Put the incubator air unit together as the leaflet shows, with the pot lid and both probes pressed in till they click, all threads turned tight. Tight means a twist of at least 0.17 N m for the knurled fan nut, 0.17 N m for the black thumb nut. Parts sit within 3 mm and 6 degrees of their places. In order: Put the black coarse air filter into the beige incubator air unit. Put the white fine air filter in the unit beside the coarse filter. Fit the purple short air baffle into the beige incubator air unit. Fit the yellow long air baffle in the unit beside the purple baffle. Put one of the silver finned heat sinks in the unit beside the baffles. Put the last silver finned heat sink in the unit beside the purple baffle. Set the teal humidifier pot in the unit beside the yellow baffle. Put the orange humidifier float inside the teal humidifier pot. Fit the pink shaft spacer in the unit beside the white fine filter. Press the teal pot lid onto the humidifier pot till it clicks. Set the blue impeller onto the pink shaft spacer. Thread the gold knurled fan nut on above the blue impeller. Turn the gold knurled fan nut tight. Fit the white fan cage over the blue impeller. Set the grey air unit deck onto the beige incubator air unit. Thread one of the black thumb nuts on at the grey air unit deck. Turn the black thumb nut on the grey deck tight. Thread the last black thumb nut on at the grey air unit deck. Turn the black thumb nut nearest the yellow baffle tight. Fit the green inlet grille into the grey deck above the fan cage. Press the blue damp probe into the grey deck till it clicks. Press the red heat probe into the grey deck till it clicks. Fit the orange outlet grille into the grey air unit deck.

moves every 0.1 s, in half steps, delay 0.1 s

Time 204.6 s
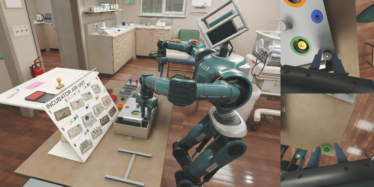C527 R544624585502600500472501596039e609583617 L511638452499600500576501435030e537565383

L500500500500500500500
hold
hold
L500500500500500500470
hold
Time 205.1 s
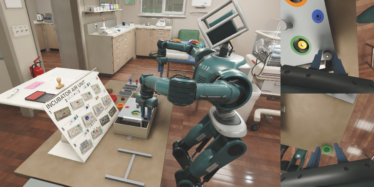C527 R544624585502600500472501596039e609583617 L511638452499600500576501436026e537565383

hold
hold
L500500500500526500500
L498500499500570500500e500502500
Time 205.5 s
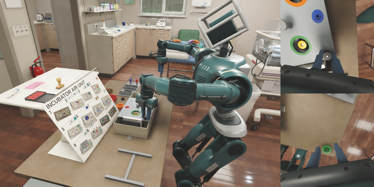C527 R544624585502600500472501596039e609583617 L511638452499600500572500431024e537565383

L498500499500604500500
L498500499500616500500
L497500500500618500500
L497500500500618500500e498506499
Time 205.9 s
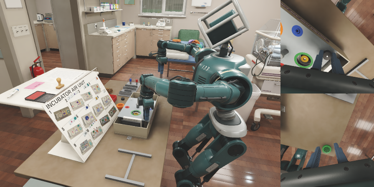C527 R544624585502600500472501596039e609583617 L511638452499600500502500400024e537567383

L499500502500618500500
L499500502500618500500
L499500502500620500500
L499500502500618500500e499504502
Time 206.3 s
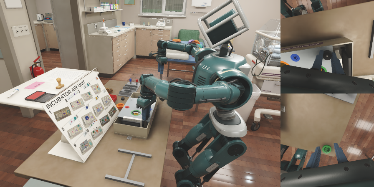C527 R544624584502600500472501596039e609583617 L511639452499600500426499433024e537569382

R500500500 L499500502500616500500
L499500502501618498500
L499500502501618498500
L499500502501618498500e499502502
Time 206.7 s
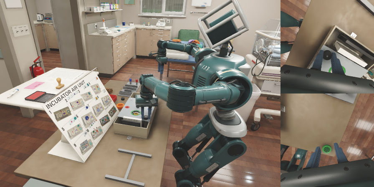C527 R544624584502600500472501596039e609583617 L511639452499600500401500511024e537571382

L499500502501620498500
L500500503500620500500
L502500501500610500500
L502500501501596498500
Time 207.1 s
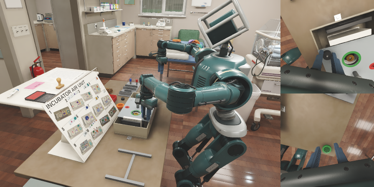C527 R544624584502600500472501596039e609583617 L511639452500600500441500581024e537572381

L500500500501582498500
L500500500500570500500e500498500
L500500500500564500500
L502500501500562500500
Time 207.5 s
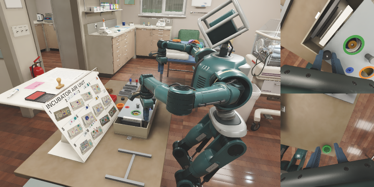C527 R544624585502600500472501596039e609583617 L511639452500600500490500599024e536572381

L500500500500548500500
hold
L500500500500508500500
hold
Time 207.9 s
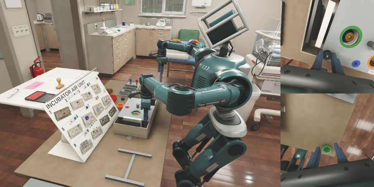C527 R544624584502600500472501596039e609583617 L511639452500600500510500599023e536573381

hold
L500500500500502500510
hold
hold
hold
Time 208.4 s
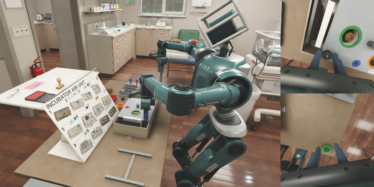C527 R544624585502600500472501596039e609583617 L511639452500600500511500599033e536573381

R489498494500490500500 L500492500
R471496481500474500500 L500474500
R453500469500456500500 L504460483500502500500
R442508460500444500500 L511456452500508500500
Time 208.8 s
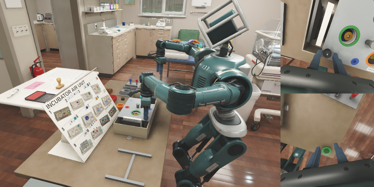C527 R538623581502600500456501590039e602583616 L512634451500600500511500599033e538571380

R439512457500438500500 L518460422500512500500
R436516458500438500500 L524464403500514500500
R435520456500438500500e426500480 L527470395500516500500e584504424
R435522456500438503500 L528476391498516499500e591508428
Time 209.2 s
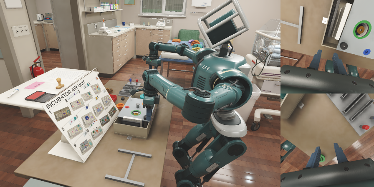C527 R525627572503600500421502561039e585584613 L516626432499600500521500598033e552571365

R435520456500436503500 L529478386498516499500
R436522458500436500500 L529480386498516499500
R435524456500436500500 L528484385498516499500
R435524456500438500500 L528488385498516499500
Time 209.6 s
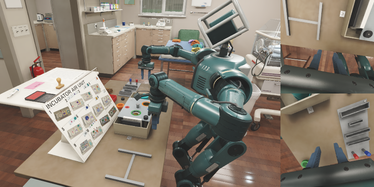C527 R511632563503600500402503519039e570586606 L522622408500600500533500595033e573577352

R436524458500438503500 L526496400500514500500
R436524458500438503500 L520506423502510501500
R435526456500436503500 L513510453501508498500
R435528456500436500500 L505508478
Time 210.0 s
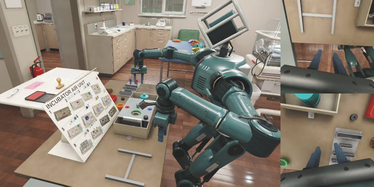C527 R498637554502600501403502474039e558588597 L527622391500600501540499591033e587583348

R435528459500438500500e448506447
R436528458499436502500e451504444
R435528456500436503500e452502439
R435532456500438503500
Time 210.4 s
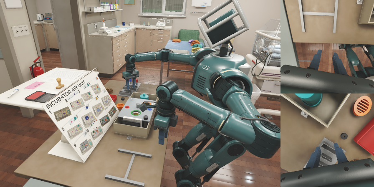C527 R484643546502600501425502434039e546589584 L527623391500600501541499591033e588582348

R441534462500442500500
R452532468500452500500
R467526478500468503500
R485514490500484503500
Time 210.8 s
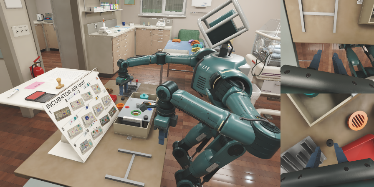C527 R474650539502600501452502412039e539592572 L526623391500600501541499591033e587583348

hold
hold
hold
R498518499
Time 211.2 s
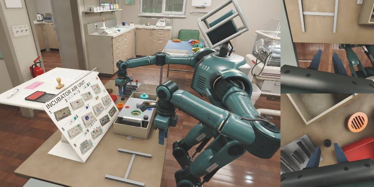C527 R473650539501600501454502411039e539592572 L526623391500600501541499591033e587583348

R498538499
R500548500
R500538500
R500522500
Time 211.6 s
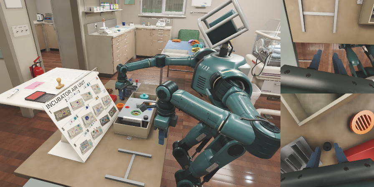C527 R473658539501600501454502411039e539596571 L526623391500600501541499591033e587583348

hold
R500500500
hold
R500500500500500500461
hold
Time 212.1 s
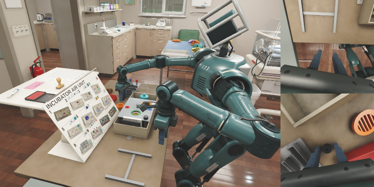C527 R473659538501600501454502411035e539597571 L526623391500600501541499591033e587583348

hold
hold
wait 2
R500496497
R506472487500498500500
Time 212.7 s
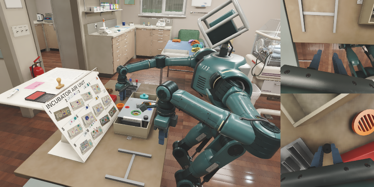C527 R473659538501600501454502411023e539596571 L526623391500600501541499591033e587583348

R514446470500494500500
R525428448500488500500
R535426430498484499500e494462495
R539426418498482499500
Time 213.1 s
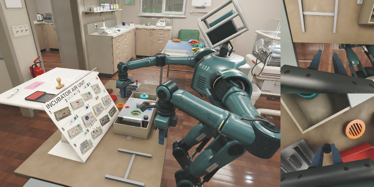C527 R477648531501600501459501409023e539591571 L527623391500600501541499591033e587583348

R542430415500482500500
R544438412500482500500
R543450414500482500500
R534478427501484498500
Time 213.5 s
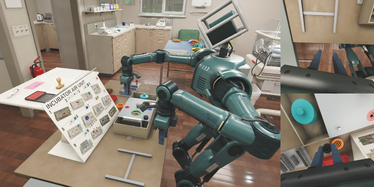C527 R486634513500600501471501404023e536585565 L527623391500600501541499591033e587583348

R525504448498488499500
R515512473498494499500
hold
hold
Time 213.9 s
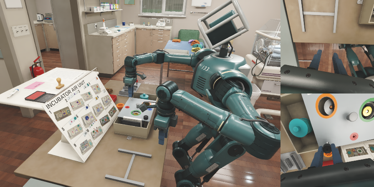C527 R490633503501600501478501402023e535585562 L526623391500600501541499591033e587583348

hold
R499514502
R499526502
R499532502
R500526500500508500500
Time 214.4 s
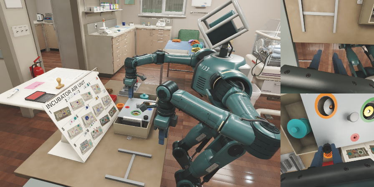C527 R490637504501600501478501402023e535588562 L526623391500600501541499591033e587583348

R500518500500546500500e500504500
R500506500500588500500e500500500
R499502502502612501500
R499502502500616500500
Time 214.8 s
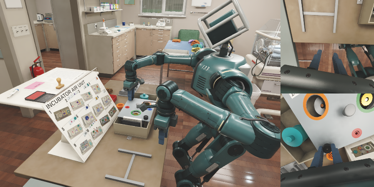C527 R490639504501600501440501420023e535589562 L527623391500600501541499591033e587583348

R499502502500618500500e500502500
R499502502500618500500
R499500502500618500500
R499500502501616498500
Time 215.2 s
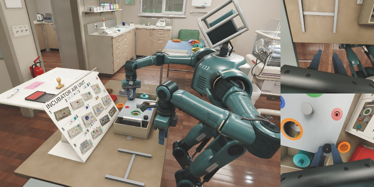C527 R490639504501600501400501492023e535590562 L527623391500600501541499591033e587583348

R499500502501616498500e498500496
R499500502500618500500
R499500502500618500500
R500500500500618500500
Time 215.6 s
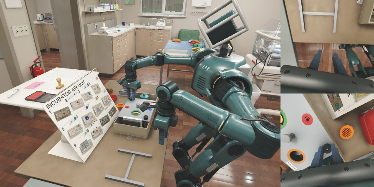C527 R490639504501600501427500569023e535590562 L527623391500600501541499591033e587583348

R500500500500618500500e502504501
R500500500500618500500
R500500500500616500500
R500500500498618499500e500502500
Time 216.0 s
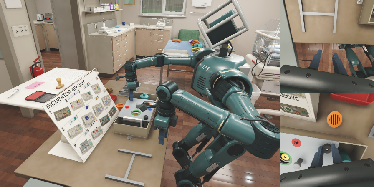C527 R490640504501600501503499600023e535592561 L526623391500600501541499591033e587583348

R500500500498618499500
R500500500500616500500
R500500500500616500500
R500500500500618500500e500504500
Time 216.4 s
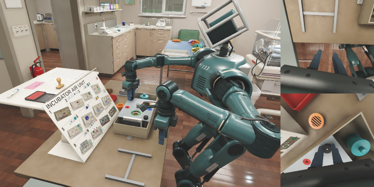C527 R490640503501600501577498564023e535593561 L526623391500600501541499591033e587583348

R500500500500616500500
R500500500500610500500
R500500500500572500500
R500500500500528500500
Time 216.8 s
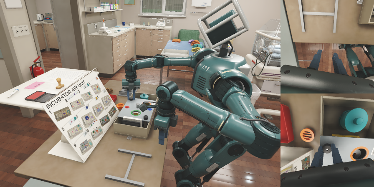C527 R490640503501600501600499490023e535594561 L527623391500600501541499591033e587583348

hold
hold
R500500500500500500510
R500500500500500500507
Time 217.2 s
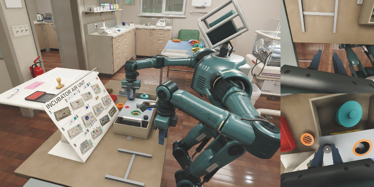C527 R490640503501600501599499485023e535594561 L526623391500600501541499591033e587583348

hold
hold
R500500500500492500500
R500500500500454500500
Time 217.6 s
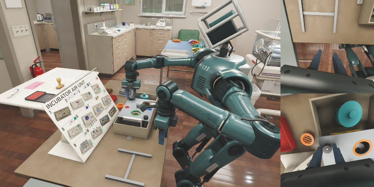C527 R490640503501600501599499486030e535594561 L526623391500600501541499591033e587583348

R498498499500412500500e500486503
R500498500500390500500
R500500500500384500500
R500502500500386500500
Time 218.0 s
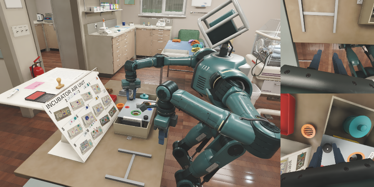C527 R490639503501600501589498546030e535592561 L526623391500600501541499591033e587583348

R500500500500386500500
R500500500500384500500
R502500501500384500500e499488502
R499500502500386500500
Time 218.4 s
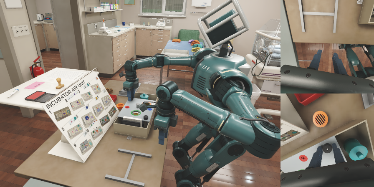C527 R490640503501600501526499597030e535591561 L527623391500600501541499591033e587583348

R499498502500384500500
R500500500500386500500
R500500500500384500500
R500500500500384500500e498494499
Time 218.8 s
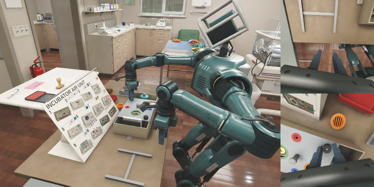C527 R490639504501600501446500584030e535591561 L526623391500600501541499591033e587583348

R500500500500386500500
R500500500500386500500
R500500500500384500500e498492499
R500500500500384500500
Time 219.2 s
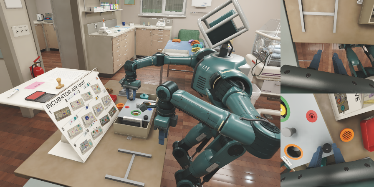C527 R490639504502600501402501518030e535590562 L527623391500600501541499591033e587583348

R498500499500384500500
R500500500500386500500
R500500500500384500500e502492504
R500500500500386500500
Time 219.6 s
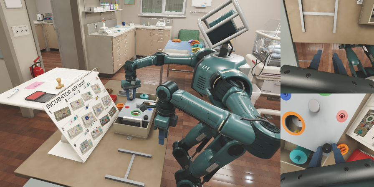C527 R490639504501600501420502439030e535589562 L526623391500600501541499591033e587583348

R498500499500384500500
R498500499500386500500
R500500500499386502500
R500500500499386502500e500496503
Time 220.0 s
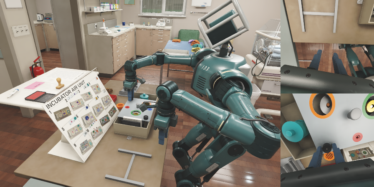C527 R490639503501600502491502400030e535588562 L526623391500600501541499591033e587583348

R500500500500392500500
R500500500500432500500
R501502498500474500500
R500500500
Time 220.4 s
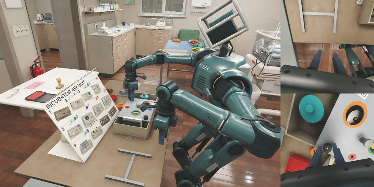C527 R490639503501600501550500413030e535588562 L526623391500600501541499591033e587583348

hold
R500500500500500500470
hold
hold
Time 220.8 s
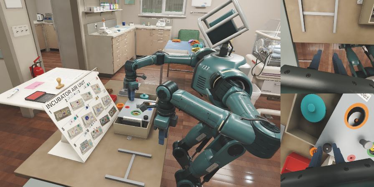C527 R490639503501600501551500414024e535588562 L526623391500600501541499591033e587583348

hold
R500500500500508500500
R500500500500546500500
R500500500500588500500e500498500
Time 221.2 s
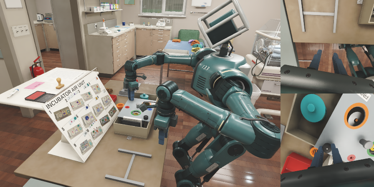C527 R490639503501600501546501411024e535588562 L526623391500600501541499591033e587583348

R500500500500610500500
R500500500500614500500
R500500500500616500500e500500500
R500500500500614500500
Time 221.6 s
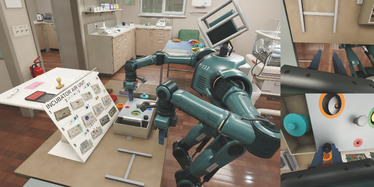C527 R490639504501600501470502405024e535588562 L526623391500600501541499591033e587583348

R500500500500616500500
R500500500498616499500
R500500500498616499500e500502500
R500500500500616500500
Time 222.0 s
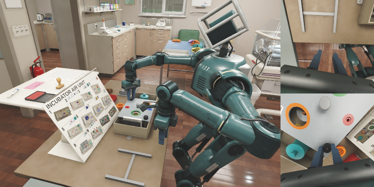C527 R490640504501600501410502457024e535589562 L527623391500600501541499591033e587583348

R500500500500616500500
R498500499500616500500
R498500499500614500500e500498500
R498500499500614500500
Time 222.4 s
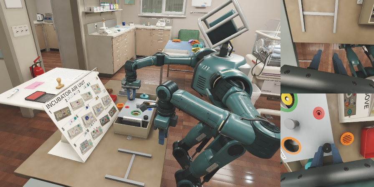C527 R490640504501600501408501538024e535590562 L527623391500600501541499591033e587583348

R498500499500616500500
R498502499500616500500
R498502499500614500500
R497502500500614500500e502502501
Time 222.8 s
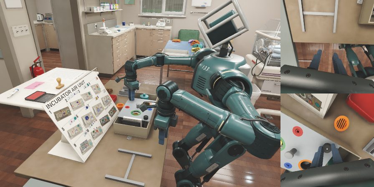C527 R490640504501600501466499594024e535591561 L527623391500600501541499591033e587583348

R497502500500616500500
R497502500500618500500
R497502500500616500500
R497502500500614500500e500502500
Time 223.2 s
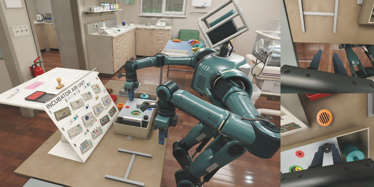C527 R490640503502600501546498589024e535592561 L527623391500600501541499591033e587583348

R497502500500614500500
R499502502500614500500
R499502502500616500500
R499502502500610500500
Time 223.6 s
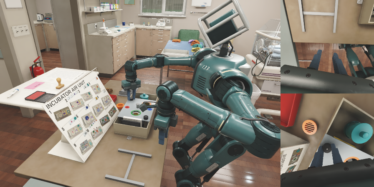C527 R490640503501600501596499527024e535594561 L527623391500600501541499591033e587583348

R499502502500570500500e500502500
R499502502500528500500
hold
hold
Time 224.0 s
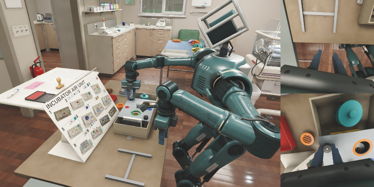C527 R490640503501600501599499485024e535594561 L527623391500600501541499591033e587583348

R499502502500500500510
R499502502500500500506
hold
hold
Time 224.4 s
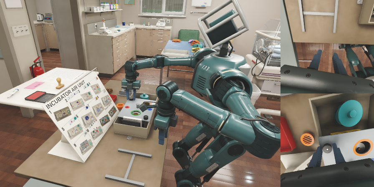C527 R490640504501600501599499484030e535594561 L526623391500600501541499591033e587583348

R500498500500492500500
R500498500500454500500
R500498500500412500500
R501500498500390500500
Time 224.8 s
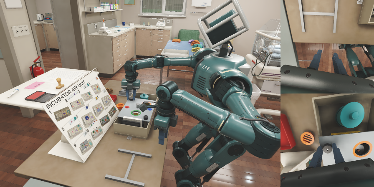C527 R490640503501600501600499506030e535594561 L526623391500600501541499591033e587583348

R501500498500384500500e499488502
R500500500500384500500
R499500502500386500500
R502500501500386500500
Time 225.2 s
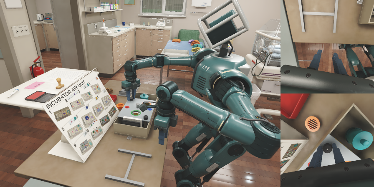C527 R490640503501600501563498578030e535592561 L527623391500600501541499591033e587583348

R502500501500386500500e500492503
R500500500500384500500
R500500500500384500500
R500500500500384500500
